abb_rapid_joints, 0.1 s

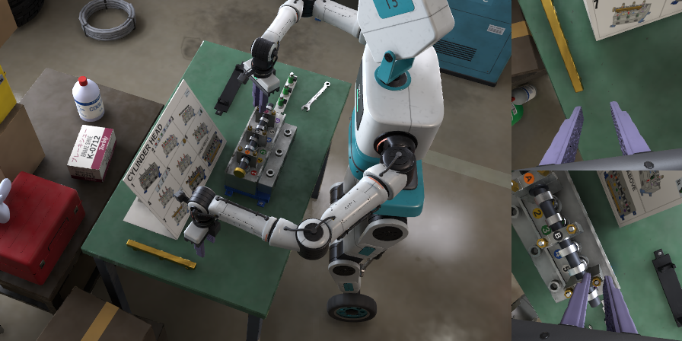R joints 86 34 -81 105 -91 97 -151, 434 -126 982, 0 0 -100, 67 -75 0, 21. L joints 82 50 -84 71 86 -88 -5, 550 376 921, -1 0 -100, -43 -90 1, 45. Torso joints 395. Base. Camera 401 1168 2517, 1 -56 -83, -100 -8 4
T_ROB_R: MoveAbsJ [86.0,34.4,-81.3,105.4,-91.4,97.2,-151.2], vmax, fine, tool0;
T_ROB_R: g_MoveTo 21.0;
T_ROB_L: MoveAbsJ [82.1,49.7,-84.3,70.7,85.7,-88.2,-4.6], vmax, fine, tool0;
T_ROB_L: g_MoveTo 44.6;
Set_torso [395.1];
Set_base [0.0,0.0,0.0];

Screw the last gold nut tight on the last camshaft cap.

T_ROB_R: MoveAbsJ [86.1,34.3,-81.4,105.5,-91.6,97.3,-151.5], vmax, fine, tool0;
T_ROB_R: g_MoveTo 0.0;
